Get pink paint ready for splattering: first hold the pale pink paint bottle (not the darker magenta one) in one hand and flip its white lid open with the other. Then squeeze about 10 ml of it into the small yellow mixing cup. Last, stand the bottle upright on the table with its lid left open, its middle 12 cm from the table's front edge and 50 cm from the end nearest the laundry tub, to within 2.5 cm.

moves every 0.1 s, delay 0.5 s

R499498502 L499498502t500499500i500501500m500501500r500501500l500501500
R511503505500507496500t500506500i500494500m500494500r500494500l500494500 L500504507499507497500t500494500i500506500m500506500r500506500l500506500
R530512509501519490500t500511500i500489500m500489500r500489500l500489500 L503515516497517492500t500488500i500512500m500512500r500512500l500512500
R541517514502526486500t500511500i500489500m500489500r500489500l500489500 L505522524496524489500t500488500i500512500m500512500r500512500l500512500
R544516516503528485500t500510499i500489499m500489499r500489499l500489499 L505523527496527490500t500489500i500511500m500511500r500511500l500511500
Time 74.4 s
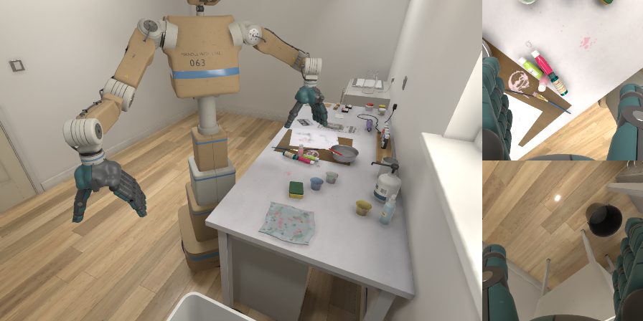C531 R395633401500600501594500534156t500404681i543593684m514593684r486593684l457593684e383564483 L580616546501600500406501466156t500597680i543407683m514407683r486407683l457407683e583558629

R544514516505528485500t500509499i500489500m500489500r500489500l500489500 L505523526498528492500t500490499i500511500m500511500r500511500l500511500
R542512515507527485500t500510499i500489500m500489500r500489500l500489500 L506524525501528494500t500490500i500511500m500511500r500511500l500511500
R541510515508527485500t500510499i500488500m500488500r500488500l500488500 L507525525503527497500t500490500i500511500m500511500r500511500l500511500
R540508516509527486500t500511500i500489500m500489500r500489500l500489500 L507524525504527500500t500490500i500511500m500511500r500511500l500511500
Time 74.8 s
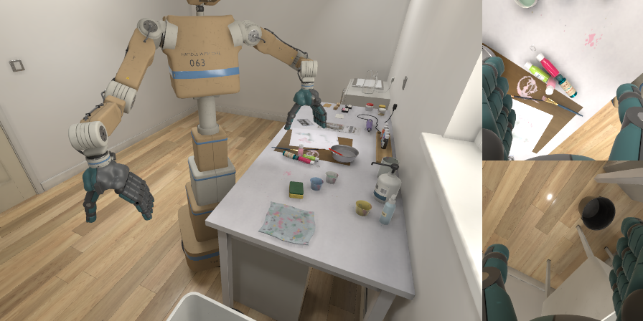C531 R404637402509600501598491516149t500410681i543585684m514585684r486585684l457585684e384566484 L581621550508600497402507482149t500590681i543415684m514415684r486415684l457415684e582558633

R539505517511526486500t500511500i500489500m500489500r500489500l500489500 L507523523505527502500t500490500i500511500m500511500r500511500l500511500
R537503517513525485500t500511500i500496500m500496500r500496500l500496500 L506523521506528504500t500490500i500511500m500511500r500511500l500511500
R535501517514524485500t500504500i500496500m500496500r500496500l500496500 L505523518507527506500t500490500i500511500m500511500r500511500l500511500
R533499517515523486500t500504500 L504523516507527508500t500490500i500511500m500511500r500511500l500511500
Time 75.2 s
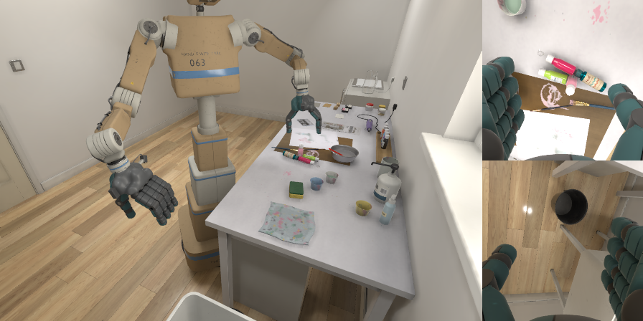C531 R423643409530595501592471473125t500421681i543573684m514573684r486573684l457573684e385574489 L584632560516598491405517524124t500578681i543428684m514428684r486428684l457428684e576554647

R532498517517523486500t500501500i500499500m500499500r500499500l500499500 L502516511505520507500t500490500i500511500m500511500r500511500l500511500
R531496517517523486500t500508500i500497500m500497500r500497500l500497500 Lt500490500i500505500m500505500r500505500l500505500
R522496513513516490500t500501500i500500499m500500499r500500499l500500499 L499498501501502500500t500490500i500505500m500505500r500505500l500505500
R509497507506507495500t500507500i500497500m500497500r500497500l500497500 Lt500489500i500504500m500504500r500504500l500504500
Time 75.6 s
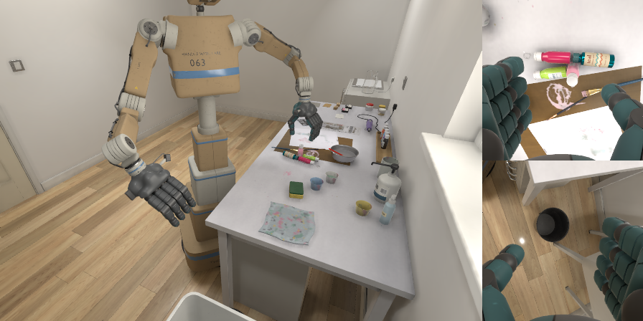C531 R441646416550587501566463435104t500432681i543563684m514563684r486563684l457563684e387580495 L587644570508600494423510563102t500568681i543440684m514440684r486440684l457440684e573553653

Rt500500499i500501500m500501500r500501500l500501500 Lt500499499i500503499m500503499r500503499l500503499
Ri500501500m500501500r500501500l500501500 Lt500492499i500507499m500507499r500507499l500507499
Rt500499500i500501500m500501500r500501500l500501500 Lt500497500i500501500m500501500r500501500l500501500
Rt500499500 Lt500494499i500502500m500502500r500502500l500502500
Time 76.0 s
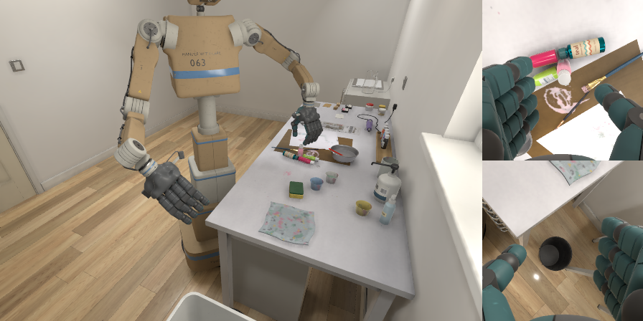C531 R455645423565576501533472410099t500436681i543561684m514561684r486561684l457561684e388586501 L589650574499600500438500579082t500558681i543450684m514450684r486450684l457450684e571559652

R498498501 Lt500498500i500498500m500498500r500498500l500498500
R497497501 L498497502
hold
hold
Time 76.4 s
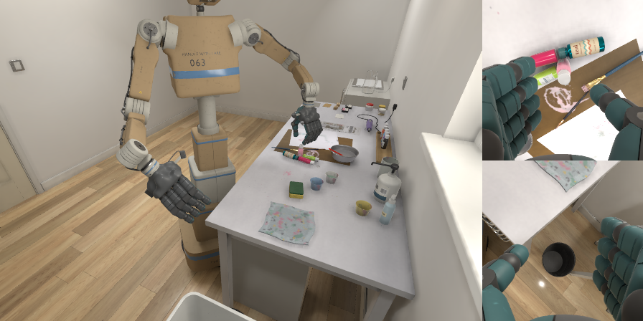C531 R456645423567574501529474408097t500437680i543561683m514561683r486561683l457561683e388587502 L588650574500600500439500579070t500552680i543456683m514456683r486456683l457456683e571559651

R499498501 L499498501
R499498501
L499499501t500498500i500502500m500502500r500502500l500502500
L498508499t500495500i500505500m500505500r500505500l500505500
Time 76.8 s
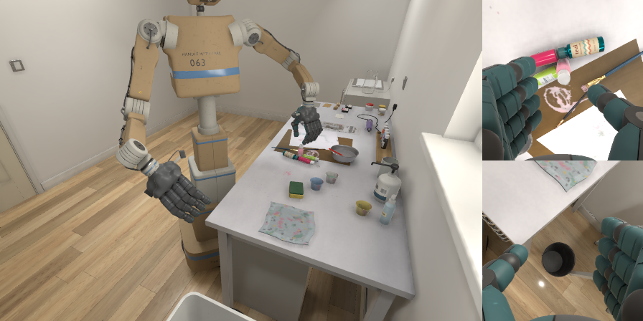C531 R456644423567574501530474408098t500437680i543561683m514561683r486561683l457561683e388587502 L588649574500600500439500579068t500549680i543455683m514455683r486455683l457455683e571559651

L496519498500499499500
L495523498t500495500i500505500m500505500r500505500l500505500
L495521499t500495500i500505500m500505500r500505500l500505500
L497518499t500495500i500505500m500505500r500505500l500505500
L498516500t500495500i500505500m500505500r500505500l500505500
L499509501t500495500i500505500m500505500r500505500l500505500
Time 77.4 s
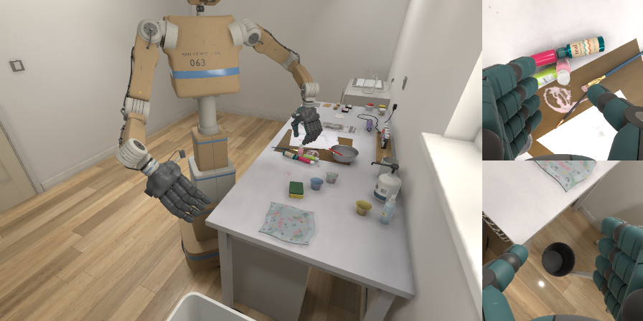C531 R456644423567574501530474408098t500437680i543561683m514561683r486561683l457561683e388587502 L588651574500600500439500579067t500548680i543456683m514456683r486456683l457456683e570561651

Lt500495500i500505500m500505500r500505500l500505500
Lt500495500i500505500m500505500r500505500l500505500
Lt500495500i500505500m500505500r500505500l500505500
Lt500495500i500505500m500505500r500505500l500505500
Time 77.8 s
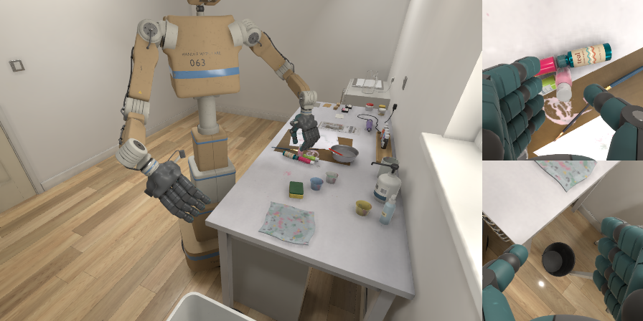C531 R456644423567574501530474408098t500437680i543561683m514561683r486561683l457561683e388587502 L587661573500600500438500578056t500543680i543461683m514461683r486461683l457461683e562573649

Lt500495500i500505500m500505500r500505500l500505500
Lt500495500i500505500m500505500r500505500l500505500
Lt500495500i500504500m500504500r500504500l500504500
Lt500495500i500504500m500504500r500504500l500504500
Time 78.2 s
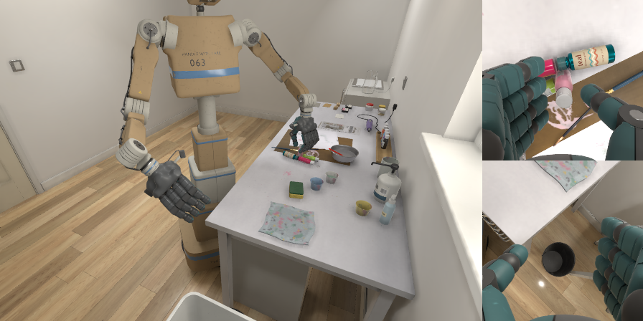C531 R456644423567574501530474408098t500437680i543561683m514561683r486561683l457561683e388587502 L587664573500600500438500578046t500539681i543467683m514467683r486467683l457467683e560575648

Lt500495500i500504500m500504500r500504500l500504500
Lt500495500i500504500m500504500r500504500l500504500
Lt500495500i500504500m500504500r500504500l500504500
Lt500495500i500504500m500504500r500504500l500504500
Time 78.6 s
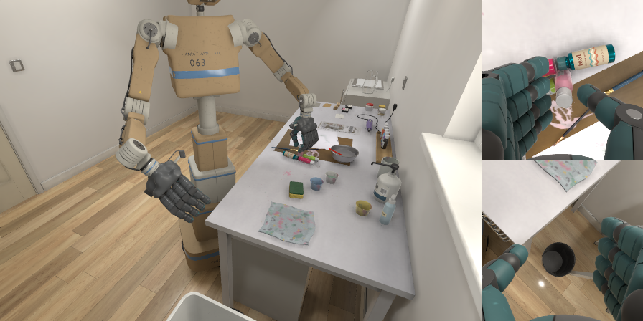C531 R456644423567574501530474408098t500437680i543561683m514561683r486561683l457561683e388587502 L587664573500600500438500578035t500534680i543473683m514473683r486473683l457473683e560575648

Lt500495500i500504500m500504500r500504500l500504500
Lt500495500i500504500m500504500r500504500l500504500
Lt500495500i500504500m500504500r500504500l500504500
Lt500501500i500504500m500504500r500499500l500504500
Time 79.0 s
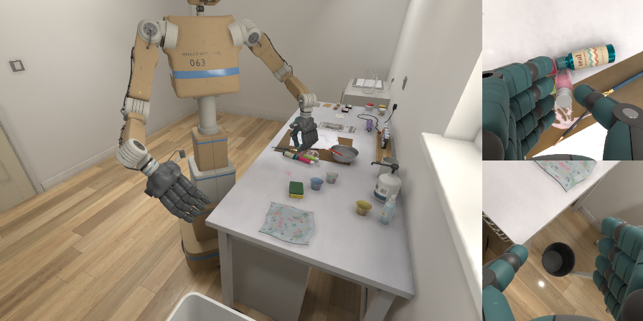C531 R456644423567574501530474408098t500437680i543561683m514561683r486561683l457561683e388587502 L587664573500600500438500578026t500529680i543477683m514477683r486477683l457477683e560575648

Lt500501500i500505500m500505500l500505500
Li500505500m500505500l500505500
R500498502501501499500 Li500505500m500505500l500505500
R510496507508508495500 Li500505500m500505500l500505500
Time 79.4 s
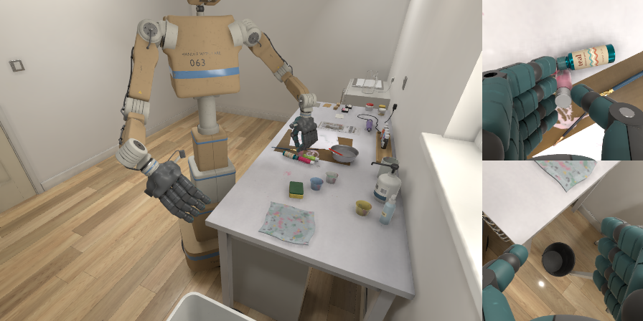C531 R456644423567574501530474408098t500437680i543561683m514561683r486561683l457561683e388587502 L587664573500600500438500578017t500525680i543482683m514482683r486482683l457482683e560575648

R521493513516516490500 L499497500i500506500m500506500l500506500
R526491516520519487500 L499484500499499500500
R526490516521519487500 L499468498499497500500i500506499m500506499l500506499
R523489515522518487500 L497465495500493500500i500507499m500507499l500507499
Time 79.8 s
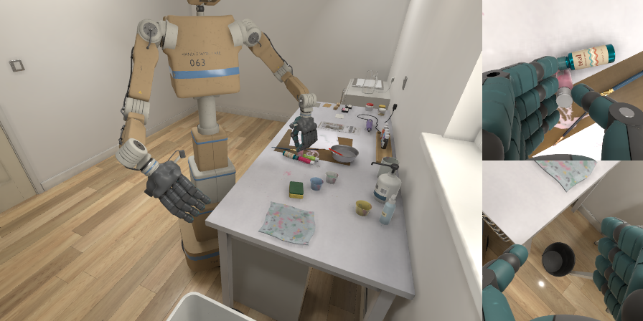C531 R456644423567574501530474408098t500437680i543561683m514561683r486561683l457561683e388587502 L587664573500600500438500578016t500526681i543484684m514484684r486484684l457484684e560575648

R521487514523517487500 L496471490500487501500t500496498i500502499m500502499r500502499l500502499
R519487513524516487500 L496480484500480501500t500489496i500505498m500505498r500504498l500505498
R519486513524516486500 L496486480501475500500t500483494i500507497m500507497r500506497l500507497
R518486513525515487500 L494491478500471500500t500482493r500507497
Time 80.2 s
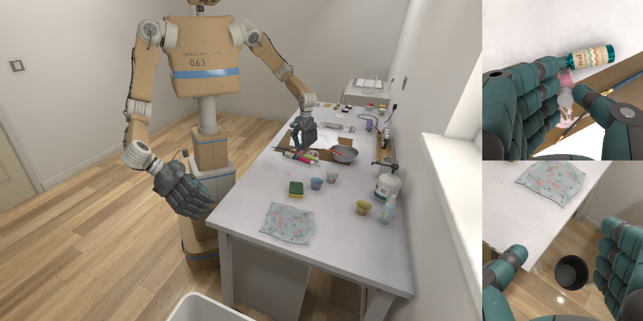C531 R464642428576565501509491401098t500437680i543561683m514561683r486561683l457561683e389590506 L587661573500600500438500578015t500527681i543486684m514486684r486486684l457486684e562573649

R516484512525514487500 L494494477500469500500t500483494i500507497m500507497l500507497
R514483512526512486500 L495495477500469500500r500507497
R512483511526511486500 L495496476500469500500
R511483509526511487500 L495497476500469500500
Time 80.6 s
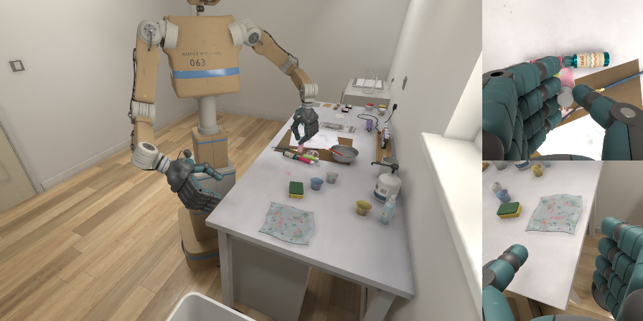C531 R474637433587550499484526405098t500437680i543561683m514561683r486561683l457561683e390594512 L586649568500600499424501565014t500527681i543487684m514487684r486487684l457487684e569565648

R510483509527510487500 L494497476500469500500
R508482509527509486500 L494497477500469500500
R507482509527508486500 L494498477500469500500
R506482508527508486500 L494500476500469500500
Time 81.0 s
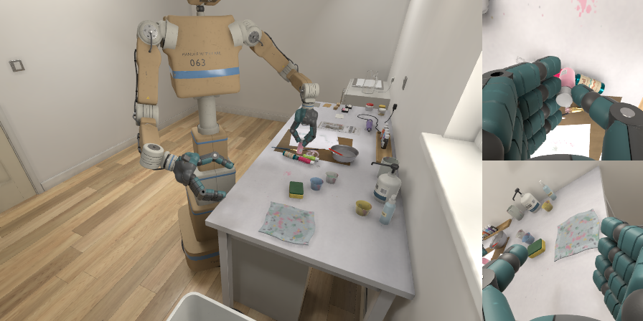C531 R482631438594533496474564428098t500437680i543561683m514561683r486561683l457561683e391598518 L584647558500600499403500525012t500525680i543487684m514487684r486487684l457487684e568574640

R505483507526507486500 L494500476500469500500
R503488505517504491500 L494500476500469500500
L494501476500469500500
R499498501500500499500 L494504477500471500500
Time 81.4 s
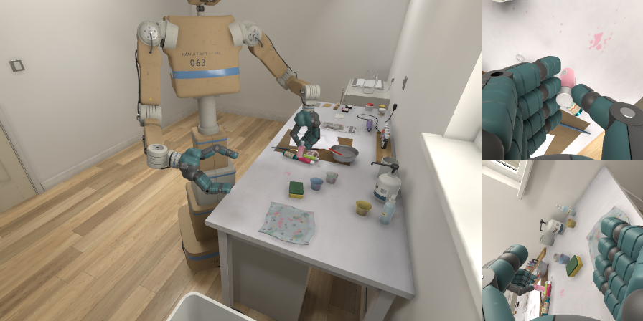C531 R487624442598517491481591464098t500437680i543561683m514561683r486561683l457561683e393601525 L583646547500600499403500478012t500525680i543487684m514487683r486487684l457487683e564583629

L495506479501473499500
L496511482501477499500
L496517486502483499500
L496524491503490498500
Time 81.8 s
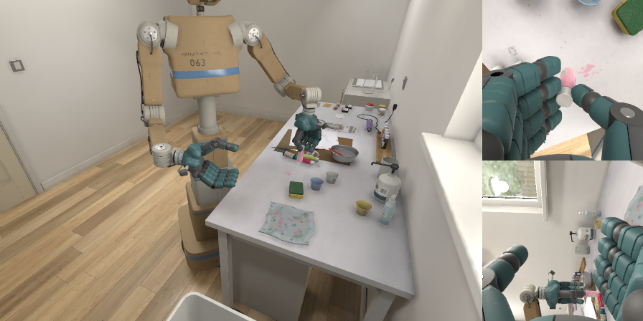C531 R490617444599504485496600500098t500437680i543561683m514561683r486561683l457561683e394603531 L581647537500600499424499435012t500525680i543487684m514487683r486487684l457487683e560590617

L496527494503495497500
L497519498502498498500
hold
L500498501
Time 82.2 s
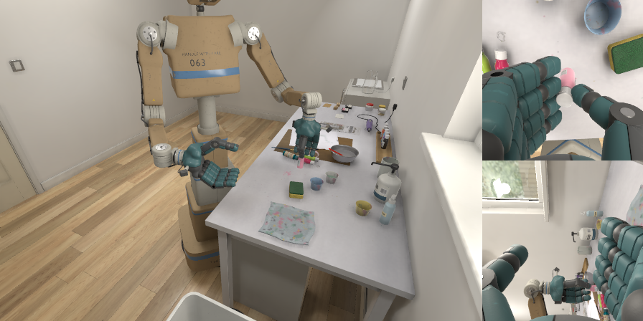C531 R490617444599503485496600500098t500437680i543561683m514561683r486561683l457561683e394603531 L579651527500600500456500410012t500525680i543487684m514487683r486487684l457487683e555595606

hold
hold
L499500500
L499502500
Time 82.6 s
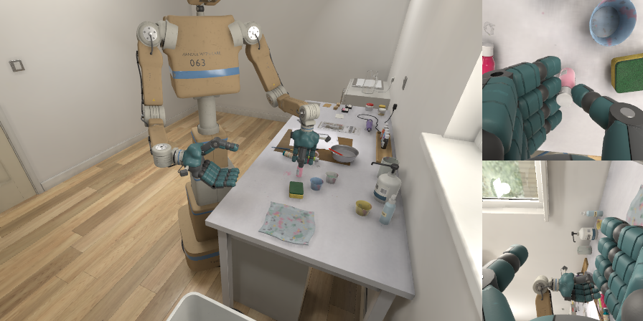C531 R490617444599503485496600500098t500437680i543561683m514561683r486561683l457561683e394603531 L578662524502600505466506406012t500525680i543487684m514487683r486487684l457487683e548599599

L499502501
L499502501
L498503501
L499498501
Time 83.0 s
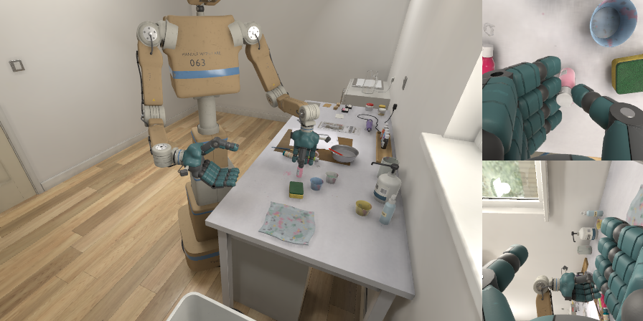C531 R490617444599503485496600500098t500437680i543561683m514561683r486561683l457561683e394603531 L578662524502600505465505406012t500525680i543487684m514487683r486487684l457487683e548599599

hold
hold
hold
hold
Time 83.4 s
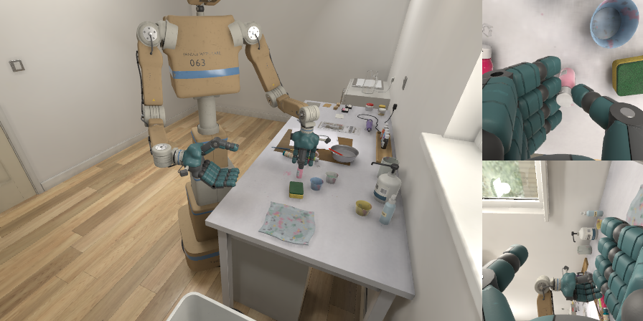C531 R490617444599503485496600500098t500437680i543561683m514561683r486561683l457561683e394603531 L578664524502600505465505406012t500525680i543487683m514487683r486487684l457487683e548599599

hold
Lt500485495
Lt500493498i500503499m500503499r500504499l500503499
Lt500501500i500499500m500499500r500499500l500499500
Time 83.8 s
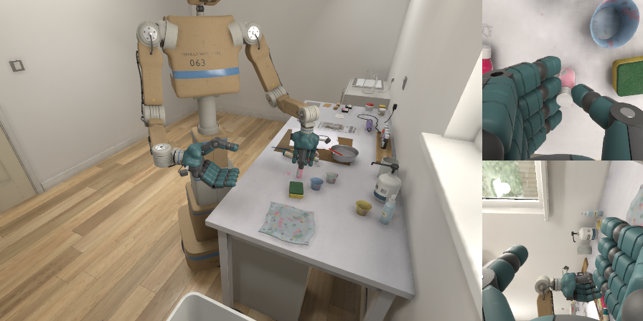C531 R490617444599503485496600500098t500437680i543561683m514561683r486561683l457561683e394603531 L578664524502600505465505406012t500525680i543487683m514487683r486487683l457487683e548599599

hold
Lt500501500i500498500m500498500r500498500l500498500
Lt500502500i500498500m500498500r500498500l500498500
Lt500503500i500497500m500497500r500497500l500497500
Lt500510500i500487500m500487500r500487500l500487500
Lt500516499i500482499m500486499r500484499l500486499
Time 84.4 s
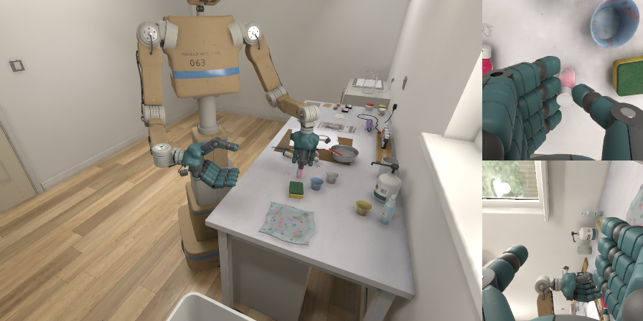C531 R490617444599503485496600500098t500437680i543561683m514561683r486561683l457561683e394603531 L578664524502600505465505406014t500526680i543486684m514486684r486486684l457486684e548599599

Lt500519500i500481500m500485500r500485500l500485500
Lt500514500i500484500m500484500r500483500l500484500
Lt500508500i500488500m500488500r500488500l500488500
Lt500502500
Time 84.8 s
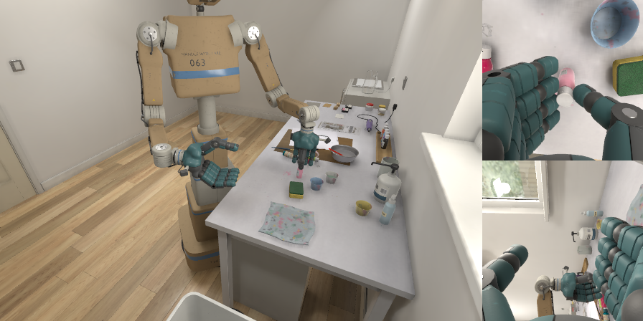C531 R490617444599503485496600500098t500437680i543561683m514561683r486561683l457561683e394603531 L578664524502600505465505406019t500529680i543484684m514484684r486484684l457484684e548599599

Lt500499500
hold
hold
hold
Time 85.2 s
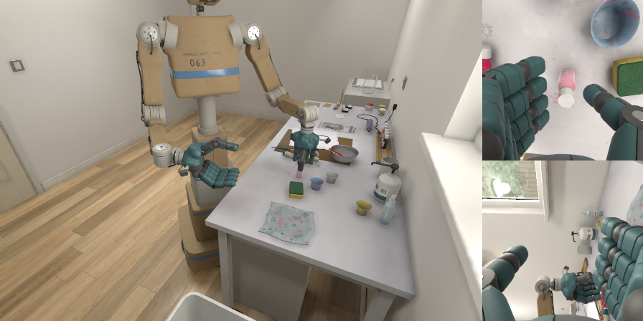C531 R490617444599503485496600500098t500437680i543561683m514561683r486561683l457561683e394603531 L578664524502600505465505406054t500544680i543465684m514465684r486465684l457465684e548599599

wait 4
L499498501499505501500
L499498502498514501500
L499497503497519501500
L499497503496520500500
L499498503495520498500
